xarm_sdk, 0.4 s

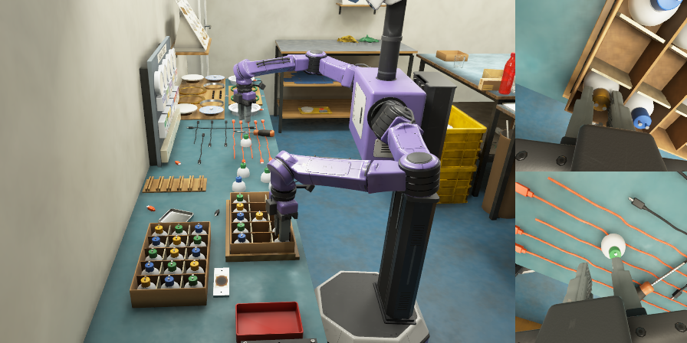R 553 -331 142, 0 0 -100, 71 -71 0, 27. L 392 433 63, 0 0 -100, 39 -92 0, 21. Base. Camera 422 1488 778, 4 -90 -44, -100 -4 1
right.set_servo_cartesian([552.5, -330.9, 141.9, 179.8, 0.1, 44.9])
right.set_gripper_position(242)
left.set_servo_cartesian([392.2, 432.7, 63.2, -179.8, 0.0, 23.1])
left.set_gripper_position(187)
base.move(0.0, 0.0, 0.0)

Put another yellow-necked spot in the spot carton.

right.set_servo_cartesian([552.4, -331.1, 141.8, 179.8, 0.1, 44.9])
left.set_servo_cartesian([391.9, 432.5, 62.6, -179.8, 0.0, 23.1])
left.set_gripper_position(152)
